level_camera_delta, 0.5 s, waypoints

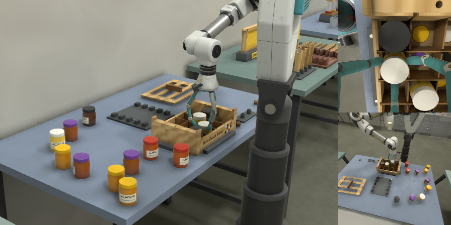R 153 727 1688, 1 100 0, -42 0 91, 49, tips 0 -30 199, 27 16 199, -28 16 199. Base. Camera 800, 1 37 93, 100 -3 0

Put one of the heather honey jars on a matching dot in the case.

R486458488500503500504t500497500i501501500m498501500 B500500500
